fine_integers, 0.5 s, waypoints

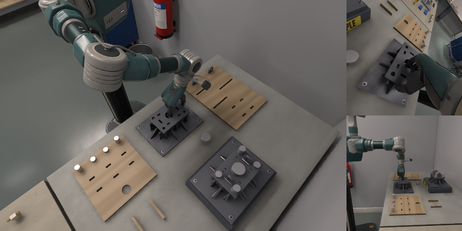R 474 -106 932, 3 13 -99, -26 -96 -13, 34, tips 15 11 124, 15 77 125, 6 45 63, -10 43 56, -22 42 51. Base. Camera 730 -512 1641, -30 44 -84, 85 53 -2
47375,-10597,93242,-29854,4005,-211,3435,1478,1123,12441,1549,7652,12547,626,4463,6251,-1009,4255,5596,-2200,4198,5056,0,0,0

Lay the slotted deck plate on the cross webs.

47374,-10620,92790,-29969,4017,-196,1883,1726,3760,11972,1847,4821,11758,624,4465,6242,-1021,4275,5583,-2145,4156,5083,-6,-4,0
